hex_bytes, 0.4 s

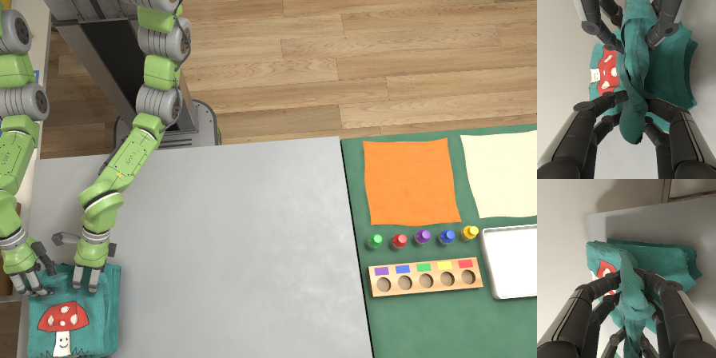R -547 1071 74, 18 75 -64, -7 66 75, 3, tips 18 -6 147, 18 13 148, -18 12 148, -18 -7 146. L -439 1068 87, -31 70 -65, -8 66 75, 4, tips 19 16 146, 18 -4 144, -18 -8 145, -18 12 147. Base. Camera 1179, 0 95 32, 100 0 0

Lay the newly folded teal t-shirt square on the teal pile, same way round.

81087184282B80C7F9FFF8008008008008008008008008008008008007F187C83382A7FE813FFF800800800800800800800800800800800800800800800
